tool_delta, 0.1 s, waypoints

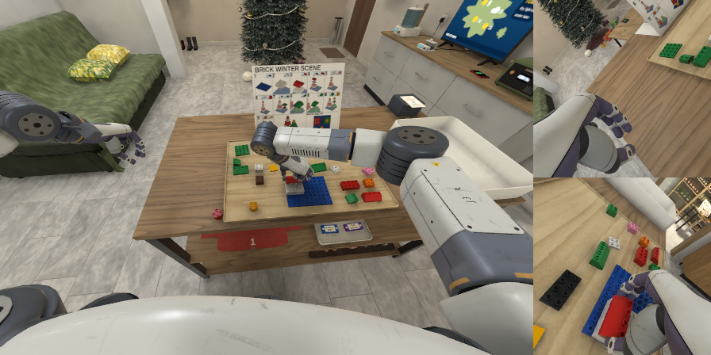R 101 510 409, 0 100 0, 100 0 7, 57, tips 14 12 124, 24 84 125, 6 84 125, -10 43 55, -22 42 50. L -391 374 380, 0 100 0, -26 0 -97, 16, tips 15 -31 124, 24 -62 126, 6 -62 125, -10 -40 66, -22 -39 60. Base. Head 5 51. Camera 1365, 0 78 63, 100 0 0

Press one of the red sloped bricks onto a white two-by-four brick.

R498500504500500501486t506545486i497475496m499477494r500499500l501499501 L500500501500500500499t500500500i500500500m500499501r500500500l500499500 B500500500 E501500
